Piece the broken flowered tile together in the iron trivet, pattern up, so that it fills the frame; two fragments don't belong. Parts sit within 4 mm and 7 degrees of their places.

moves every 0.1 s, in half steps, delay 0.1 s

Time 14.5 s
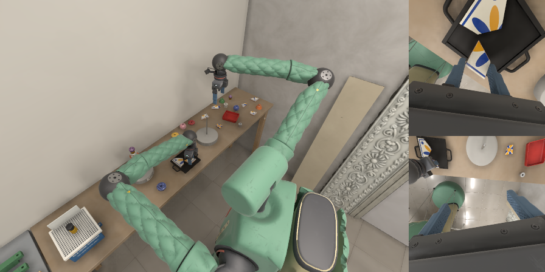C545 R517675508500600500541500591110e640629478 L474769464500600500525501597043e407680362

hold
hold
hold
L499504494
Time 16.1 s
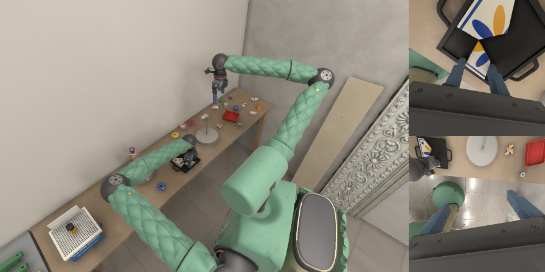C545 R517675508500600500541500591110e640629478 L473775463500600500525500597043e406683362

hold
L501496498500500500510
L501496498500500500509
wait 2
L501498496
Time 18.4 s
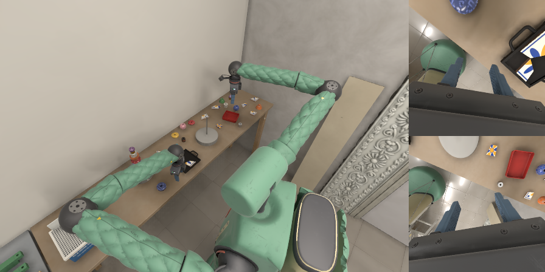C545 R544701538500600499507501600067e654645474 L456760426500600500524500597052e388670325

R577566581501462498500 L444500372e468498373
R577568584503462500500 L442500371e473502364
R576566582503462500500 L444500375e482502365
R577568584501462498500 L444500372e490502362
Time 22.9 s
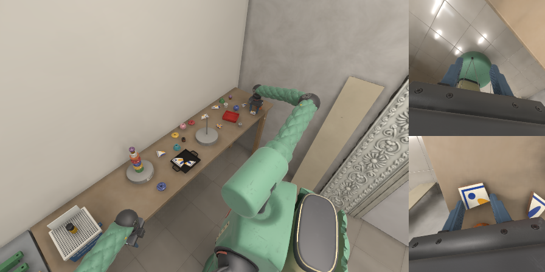C545 R601776602500600500419500559049e647675492 L417760341500600500525500597052e392673221

R469412464
R446422439500502500500
R427444417
R415472408
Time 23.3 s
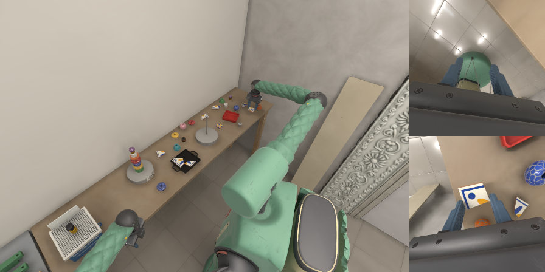C545 R590761590500600501420500560049e652667486 L417760340500600500525500597052e392673220

R413490403497502500500
R408498400e504496495
R409498401499502502500
R409498401
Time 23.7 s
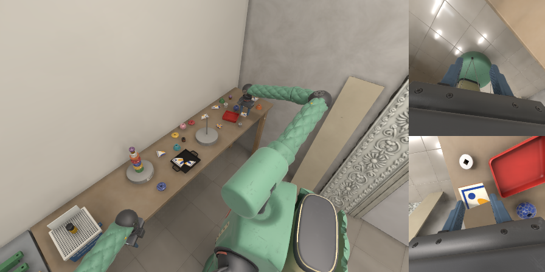C545 R571760570500600500421500561049e654664483 L417760340500600500525500597052e391673221

R409498398500502500500
R409496398
R411496399499502502500
R409498401499504502500e478518526
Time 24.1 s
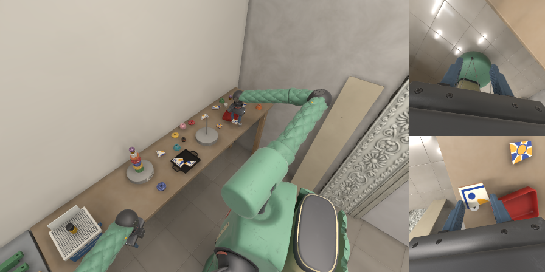C545 R551760549500600501421500562049e652663485 L417760340500600500525500597052e391673221

R411498402e473526532
R408496400499502502500e467528537
R409496398e461528541
R412498401500502500500e452534547
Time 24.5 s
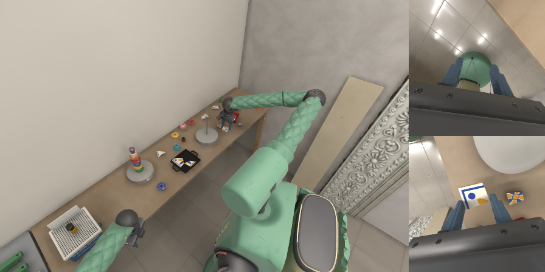C545 R534760531500600500423500563049e649666489 L417760340500600500525500597052e391673221

R412498401500504500500e443542552
R411496402e438552556
R409496401499502502500
R412498401
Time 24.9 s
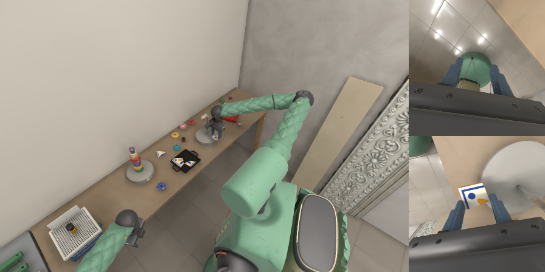C545 R514760510500600501424500565049e639674498 L417760340500600500525500597052e391673221

R412496401500502500500
R409496398500502500500
R412498401
R411498399499502502500
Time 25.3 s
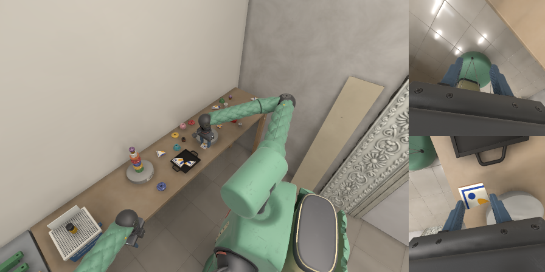C545 R492760486500600500425500566049e615692513 L417760340500600500525500597052e391673221

R411498402
R413502403500502500500
R416508406e354586527
R435524423
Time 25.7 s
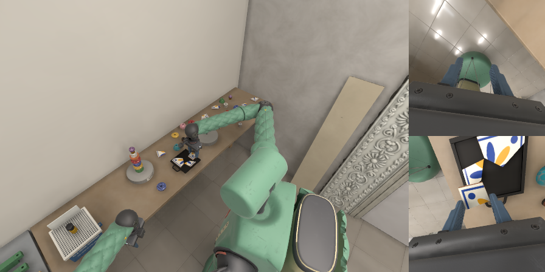C545 R473761466500600500426500567049e587711521 L417760340500600500525500597052e391673221

R452534444
R475536466
R489530484
R500516497
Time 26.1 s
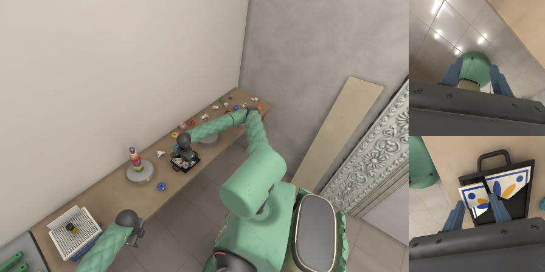C545 R466769458500600500426500567049e575718522 L417760340500600500525500597052e391673221

R501504498
L500498497
hold
hold
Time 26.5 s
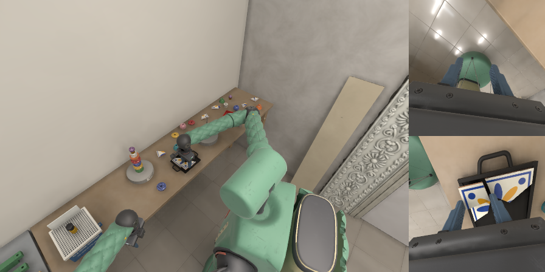C545 R466770458500600500426500567049e575719521 L417760340500600500525500597052e392673221

R498502499500502500500
R497510500
R498512499
R501510498
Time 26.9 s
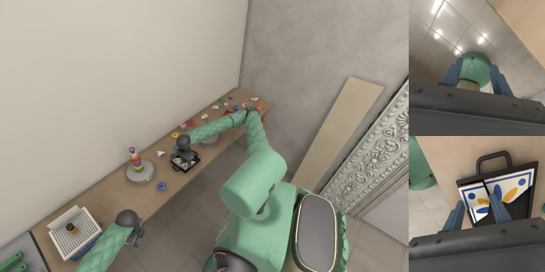C545 R466772459500600500426500568049e575719521 L417760340500600500525500597052e391673221

R500504500
R499500504
R499500504
R500504500
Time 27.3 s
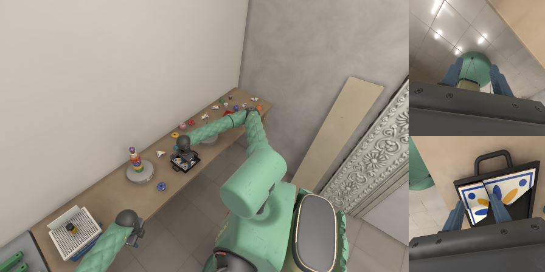C545 R466773460500600500426500568049e576720521 L417760340500600500525500597052e391673221

R501502496
R500498493
hold
hold
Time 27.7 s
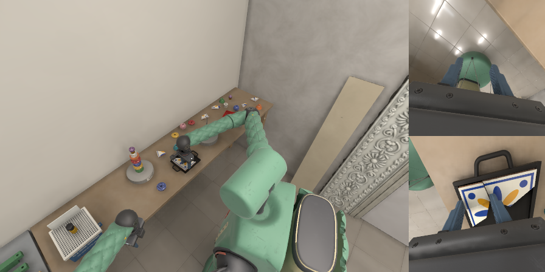C545 R465774459500600500426500568049e575720521 L417760340500600500525500597052e391673221

hold
R501498498500500500510
R501498498500500500506
hold
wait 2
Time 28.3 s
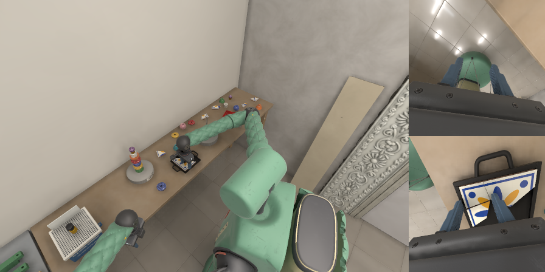C545 R466774459500600500426500568055e575720521 L417760340500600500525500597052e391673221

hold
R502480497
R507460500500502500500
R525440517500508500500
R547432533500514500500
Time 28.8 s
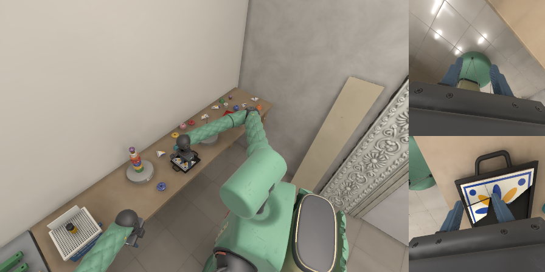C545 R466770459500600500427500568055e576719521 L417760340500600500525500597052e391673221

R574446554500526500500
R594470569500536500504
R603486583500544500500
R600494586500550500500
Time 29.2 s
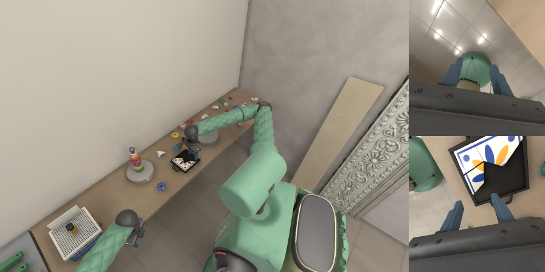C545 R483760473500600500443500583059e605699517 L417760340500600500525500597052e392673221

R591496589500552500500
R586498595501556498500
R581496602501558498500e583436453
R577498606500558500500e569448455
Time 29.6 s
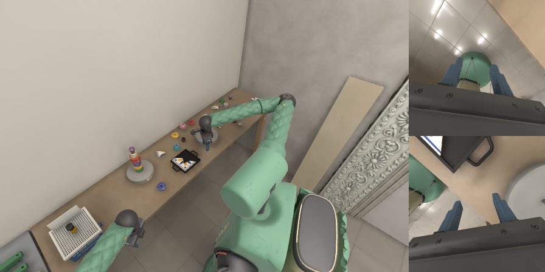C545 R502760493500600500480500598059e628681506 L417760340500600500524500597052e392673221

R569496610500558500500e553460463
R561496612500558500500e536468472
R555496617501558498500e520482483
R546498618501556498500e510494493
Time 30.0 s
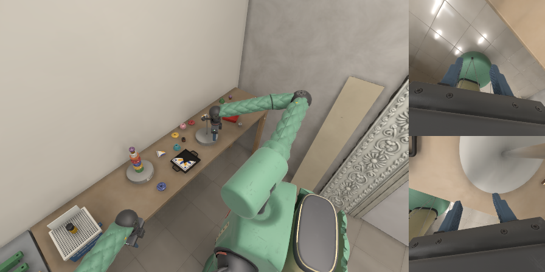C545 R515760514500600499519501598059e637674499 L417760340500600500525500597052e391673221

R540498623503552500500
R534500624503550500500
R528514619501546498500
R521532604500538500500
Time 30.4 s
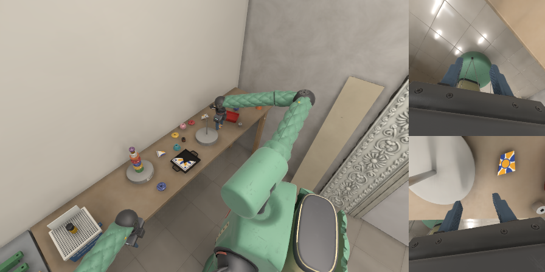C545 R525760544500600500559500581059e638673499 L417760340500600500525500597052e391673221

R515552576502530501500
R509560542503520500500
R504550515
R500532503
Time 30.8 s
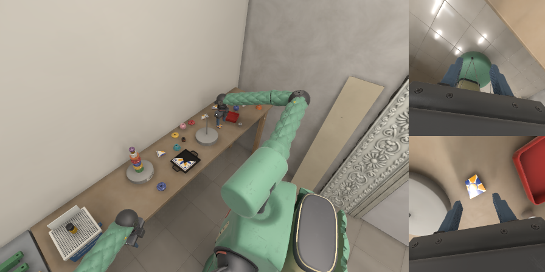C545 R528772558500600499574500568059e634676502 L417760340500600500525500597052e392673221

R500514497
hold
hold
hold
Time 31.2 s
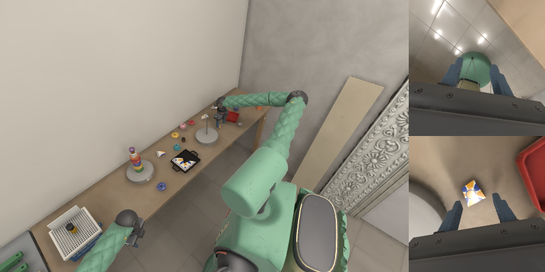C545 R528775559500600500573500568059e633677503 L417760340500600500525500597052e392673221

R500504497
R498512496
R498514496
R500510497
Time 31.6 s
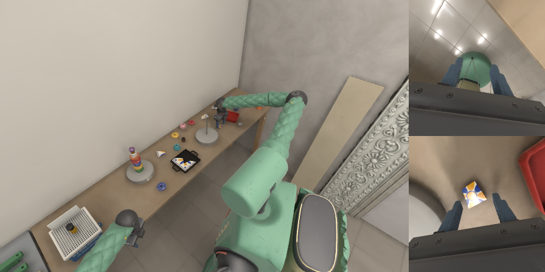C545 R528778558500600500573500568059e632677503 L417760340500600500525500597052e392673221

hold
R501498498500500500476
hold
R500498497
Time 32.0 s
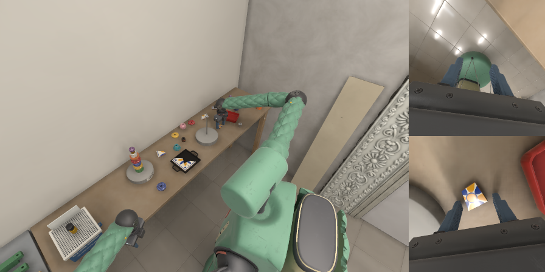C545 R528779558500600500573500568043e632677503 L417760340500600500525500597052e392673221

hold
hold
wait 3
R502482497e498512503
R501462496
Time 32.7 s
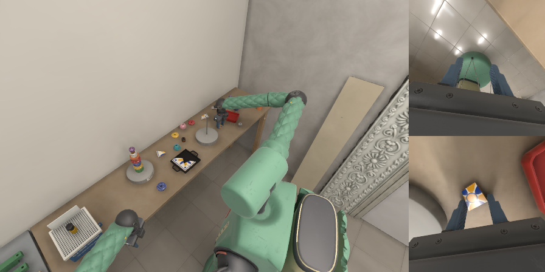C545 R528779558500600500573500568040e632678503 L417760340500600500525500597052e392673221

R500432490502502501500
R499412474500504500500
R499418439500508500500
R493444404500512500500
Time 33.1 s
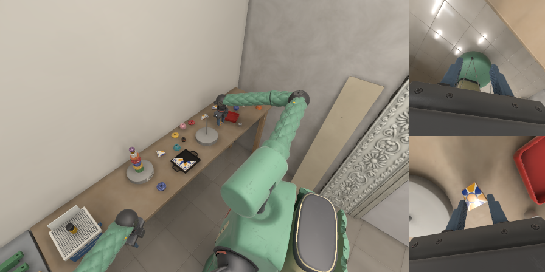C545 R527765555500600500575500566040e637674499 L417760340500600500525500597052e392673220

R484470385500514500500
R477488375499516502500e508496493
R469498376499518502500e498508503
R460498374497520500500e484518515
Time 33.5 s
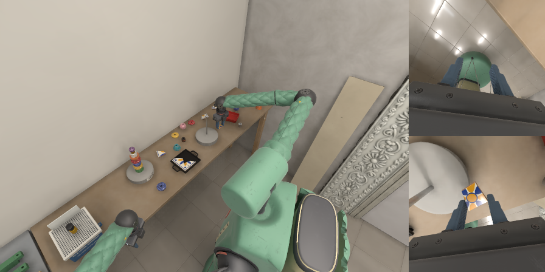C545 R523760530500600501582500558040e641671496 L417760340500600500525500597052e391673221

R451498380498520499500e469524527
R441498382500520500500e455534536
R432498388500520500500e442550546
R426496396499520502500e430564552
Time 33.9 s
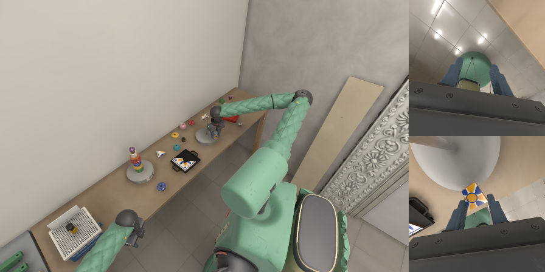C545 R512760505500600501589499545040e633677503 L417760340500600500525500597052e392673221

R417498402499520502500
R407496407500520500500
R400498414498518499500
R398498425500516500500
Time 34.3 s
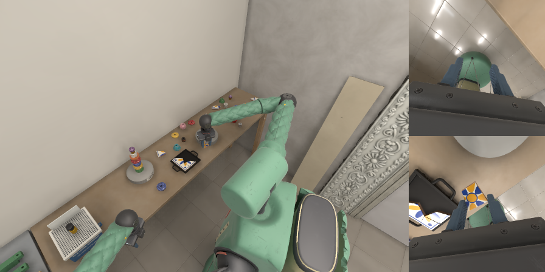C545 R496760487500600500594500533040e618689512 L417760340500600500525500597052e391673221

R396500431500516500500
R399504441499514502500
R423524459500510503500
R451540473502506501500
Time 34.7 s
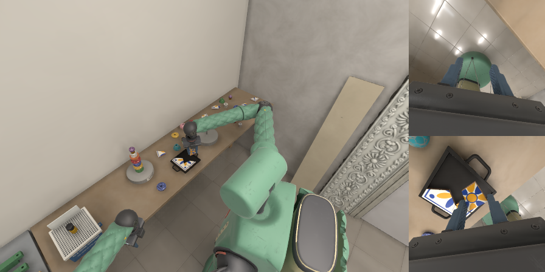C545 R471761472500600499598500521040e586712521 L417760340500600500525500597052e391673221

R476540485
R493530492
hold
R501502498
